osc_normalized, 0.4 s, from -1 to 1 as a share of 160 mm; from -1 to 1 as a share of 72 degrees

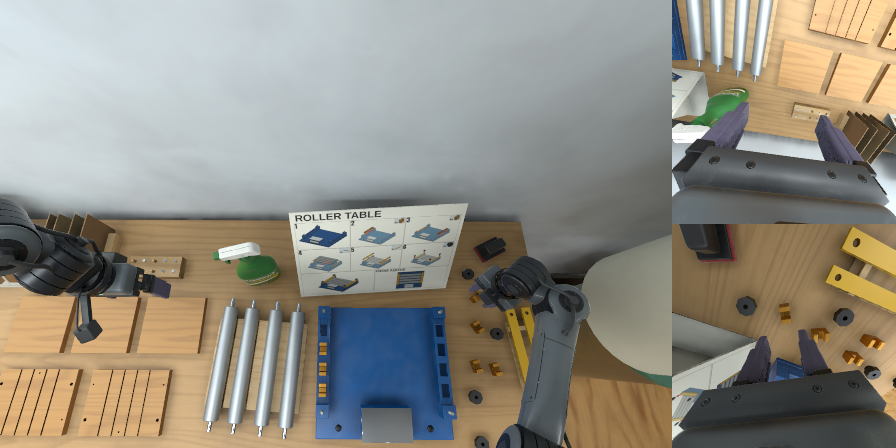R 357 -382 93, -1 1 -100, -81 -58 0, 40. L 330 391 312, 0 0 -100, 0 100 0, 94. Base. Head 0 69. Camera 216 0 964, 36 0 -93, 0 -100 0

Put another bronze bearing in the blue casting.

[0.032, -0.102, -0.160, -0.002, -0.006, -0.011, 0.14, 0.000, 0.000, 0.000, 0.000, 0.000, 0.000, -1.00, 0.000, 0.000, 0.000, 0.000, 0.000]
